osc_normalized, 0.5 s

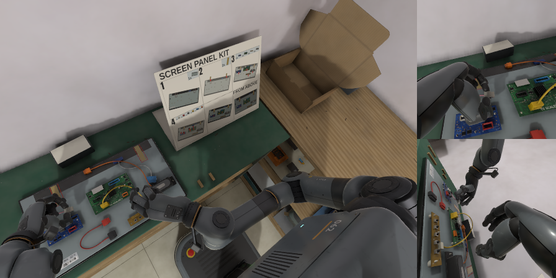R 409 189 111, 76 13 -63, 34 75 57, 42, tips 16 18 124, 26 76 124, 6 76 125, -13 41 66. L 498 393 41, -2 -44 -90, -98 -15 10, 3, tips 17 -32 107, 25 -58 109, 6 -44 68, -13 -41 60. Base. Camera 280 196 733, 27 -38 -89, -54 -82 18

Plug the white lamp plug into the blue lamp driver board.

[0.000, 0.000, 0.000, 0.000, 0.000, 0.000, 0.14, 0.000, 0.000, 0.000, 0.000, 0.000, 0.000, 0.000, 0.000, 0.000, 0.000, 0.000, 0.000, -0.146, 0.080, -0.036, 0.006, 0.029, -0.228, 1.00, 0.000, 0.000, 0.000, 0.000, 0.000, 0.000, 0.000, 0.000, 0.000, 0.000, 0.000, 0.000, 0.000, 0.000, 0.000]
